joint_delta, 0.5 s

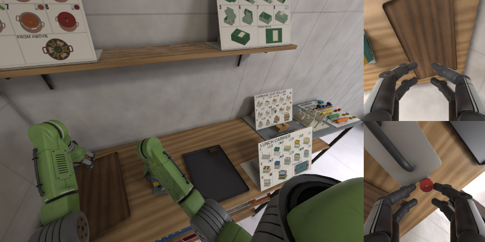R joints -26 -14 73 54 120 148 -79, 456 -16 1018, 0 0 -100, -72 -70 0, 33, tips 18 -24 146, 18 25 147, -18 23 147, -18 -23 147. L joints 10 7 70 43 124 143 14, 592 291 1110, 17 3 -99, 16 99 6, 27, tips 18 21 147, 18 -21 147, -18 -22 147, -18 22 147. Torso joints 819. Base. Camera 114 -26 1675, 72 -25 -64, -32 -95 0

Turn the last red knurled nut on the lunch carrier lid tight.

R502493513489507491445496i500496500m500500500r500500500 L500501499500500499500501t500501500i500500500m500500500r500500500 B500500500
